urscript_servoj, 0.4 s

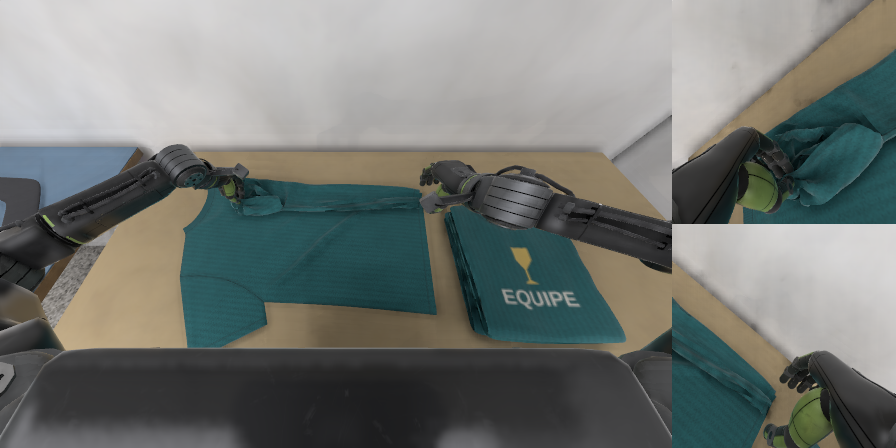R joints 66 70 -75 140 30 -71 72, 432 -218 140, 25 1 -97, 97 8 25, 55, tips 15 12 124, 21 82 125, 4 82 125, -12 83 122, -28 85 109. L joints 55 59 -65 106 49 -67 48, 502 285 37, -10 1 -99, -99 0 10, 3, tips 16 -41 122, 21 -57 124, 4 -60 124, -12 -57 122, -28 -59 110. Torso joints 392. Base. Head 0 57. Camera 91 0 547, 54 0 -84, 0 -100 0
servoj([1.1455, 1.2172, -1.3093, 2.4415, 0.5283, -1.2428, 1.2530]) # right
rq_move(108) # right
set_thumb([0.015, 0.012, 0.124]) # right
set_index([0.021, 0.082, 0.125]) # right
set_middle([0.004, 0.082, 0.125]) # right
set_ring([-0.012, 0.083, 0.122]) # right
set_little([-0.028, 0.085, 0.109]) # right
servoj([0.9520, 1.0359, -1.1319, 1.8473, 0.8537, -1.1664, 0.8339]) # left
rq_move(248) # left
set_thumb([0.016, -0.041, 0.122]) # left
set_index([0.021, -0.057, 0.124]) # left
set_middle([0.004, -0.060, 0.124]) # left
set_ring([-0.012, -0.057, 0.122]) # left
set_little([-0.028, -0.059, 0.110]) # left
set_torso([0.392])
set_base([0.000, 0.000, 0.0000])
set_head([0.0005, 1.0014])

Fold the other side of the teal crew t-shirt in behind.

rq_move(107) # right
servoj([0.9484, 1.0382, -1.1323, 1.8506, 0.8514, -1.1642, 0.8365]) # left
rq_move(255) # left
set_thumb([0.018, -0.063, 0.112]) # left
set_index([0.020, -0.044, 0.119]) # left
set_middle([0.004, -0.052, 0.122]) # left
set_ring([-0.012, -0.055, 0.122]) # left
set_little([-0.028, -0.058, 0.110]) # left
set_base([0.000, 0.000, -0.0003])
set_head([-0.0006, 1.0014])
